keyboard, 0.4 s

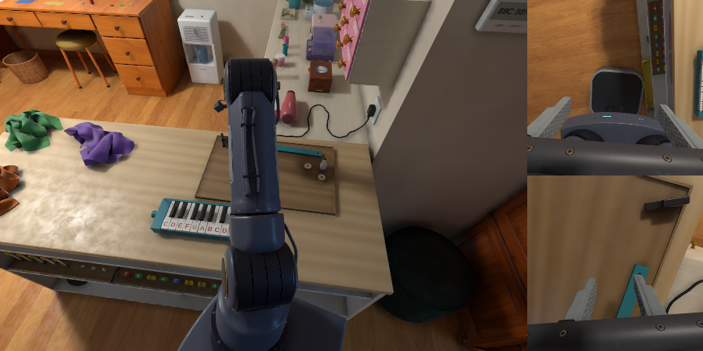R -58 660 694, 0 100 -1, -18 1 98, 47. L -390 360 33, 0 100 0, 37 0 93, 110. Base. Head -68 52. Camera 1535, 0 79 62, 100 0 0

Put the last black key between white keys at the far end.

R> d12 f23 w52 q2
